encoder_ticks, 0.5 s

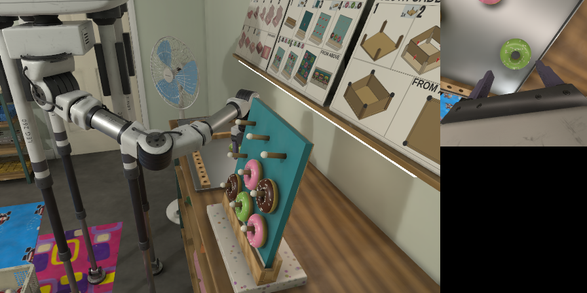R joints -49 67 -75 84 -115 100 -5, 243 584 873, 0 2 -100, 74 67 1, 89. Torso joints 689. Base. Camera 1241 321 1430, -89 15 -44, 17 98 -2
1489,2813,1200,3002,734,3191,1991,89,689,0,0,2048

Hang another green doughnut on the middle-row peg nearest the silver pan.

1447,2827,1203,2921,744,3177,1960,89,689,0,0,2048
